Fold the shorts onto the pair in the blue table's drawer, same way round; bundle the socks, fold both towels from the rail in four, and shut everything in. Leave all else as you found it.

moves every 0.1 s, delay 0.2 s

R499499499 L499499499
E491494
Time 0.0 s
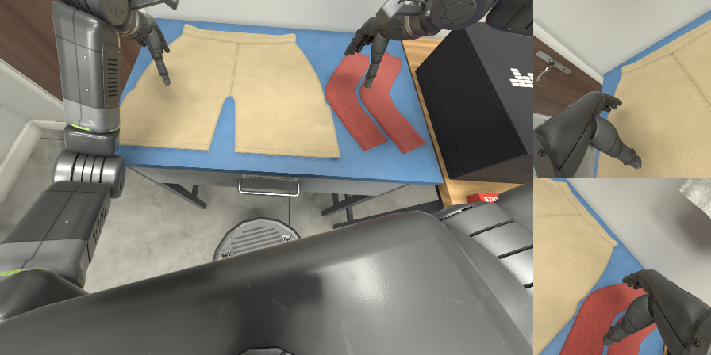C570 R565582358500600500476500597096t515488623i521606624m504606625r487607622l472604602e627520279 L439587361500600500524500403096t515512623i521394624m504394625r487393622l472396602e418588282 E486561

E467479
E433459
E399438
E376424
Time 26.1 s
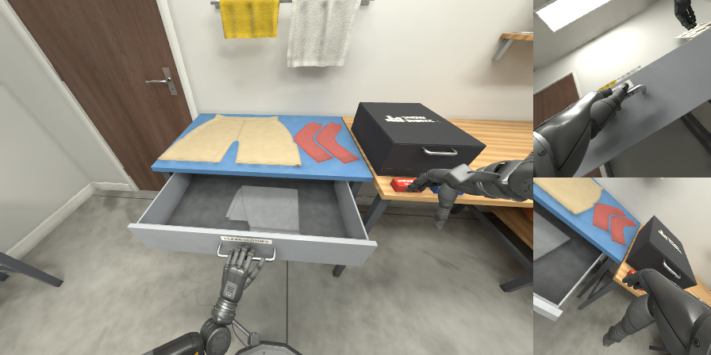C541 R602590325500600500509500600096t515488623i521606624m504606625r487607622l472604602e635528231 L488649319533530589489595472000t564404580i524419604m505418610r487422606l469434590e406626236 E505533

L502500537m500496502l499499501
L503500543m500496503l499499501
L503500544
L502500542m500495503
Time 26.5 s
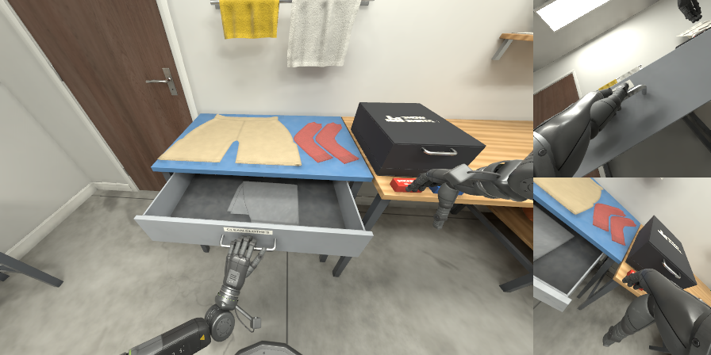C541 R602590325500600500509500600096t515488623i521606624m504606625r487607622l472604602e635528232 L489649329533529590490596473000t564404580i524419604m505418609r487422606l469433591e409627242 E505533

L502500542m500495503l500499500
L503500542m500494504
L503500542
L502500542m499494504
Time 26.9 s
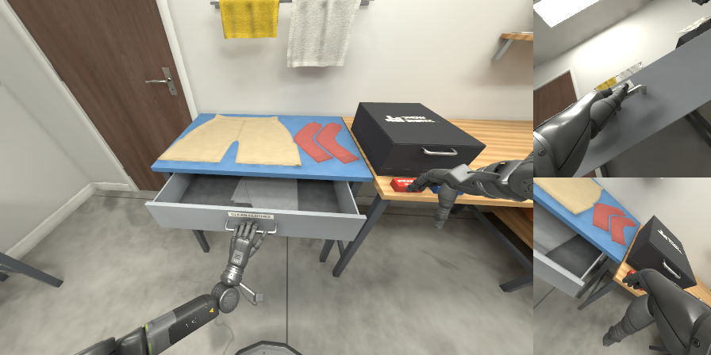C541 R602590325500600500509500600096t515488623i521606624m504606625r487607622l472604602e635528231 L490649342533529590490596473000t564404580i524419604m505418610r487422606l468432591e414628251 E505533

L502499542m499494504
L502499542m499493504l500500501
L502499541
L502499542
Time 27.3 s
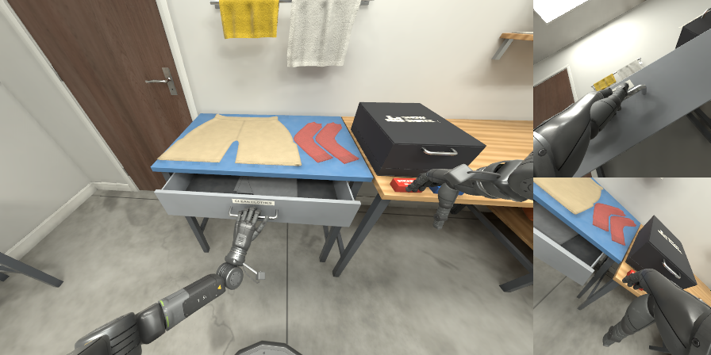C541 R602590325500600500509500600096t515488623i521606624m504606625r487607622l472604602e634528231 L492649359533529590490596473000t564404580i524419604m505418610r487422606l468431591e420627261 E505533

L502499540m499492504l500501500
L502499534
L501499527
L500499522l500501499
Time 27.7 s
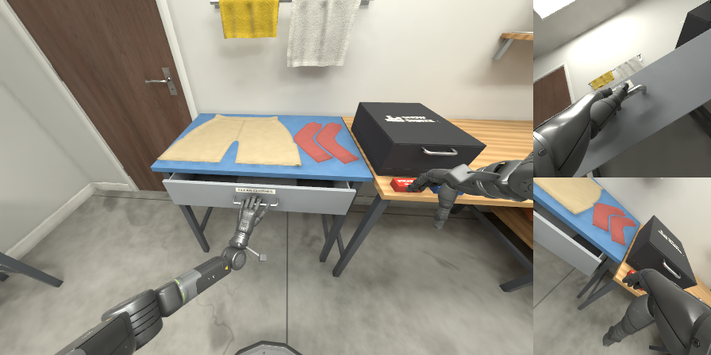C541 R602590325500600500509500600096t515488623i521606624m504606625r487607622l472604602e634528231 L493649374533529590490596473000t564404580i524419604m505417611r487422606l468431592e428624272 E505533

L500499521m500492503
L500499522
L500499521m500491503
L500498515
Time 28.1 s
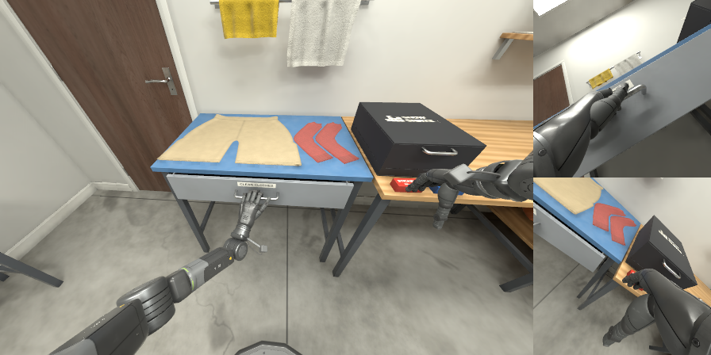C541 R602590325500600500509500600096t515488623i521606624m504606625r487607622l472604602e634528231 L494650381533530590489596472000t564404580i524419604m505417611r487422606l468432591e433621278 E505533

hold
hold
hold
L499497501
L499495498m499491503
